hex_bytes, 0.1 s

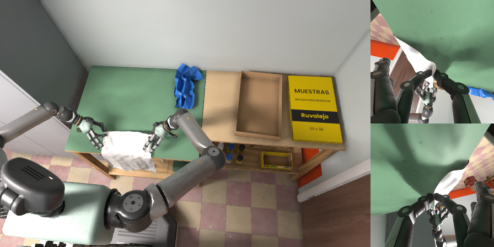R -276 1283 538, -71 70 -5, -10 -17 -98, 0, tips 0 -5 146, 23 88 140, 0 9 148, -23 88 140. L -544 1286 564, 68 71 -19, 10 17 98, 0, tips 0 9 146, 23 -88 140, 0 -7 149, -23 -88 140. Base. Camera 2150, -6 90 43, 100 6 0

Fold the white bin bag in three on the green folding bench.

7EC75B7F98128067E9FED8008008008008008008008008008008008007EC8A17EA7FE809826FF1800800800800800800800800800800800800800800800
